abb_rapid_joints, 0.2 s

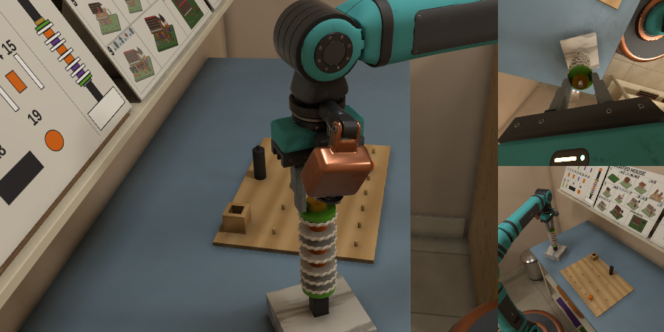R joints -33 -5 93 0 92 -87, 518 297 1075, 1 0 -100, -86 -50 -1, 40. Camera 423 1002 1564, 22 -83 -52, -97 -22 -7
MoveAbsJ [-33.1,-4.8,92.8,-0.1,91.5,-87.1], vmax, fine, tool0;
g_MoveTo 40.0;

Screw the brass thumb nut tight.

MoveAbsJ [-33.1,-4.6,92.6,-0.2,92.0,-121.0], vmax, fine, tool0;
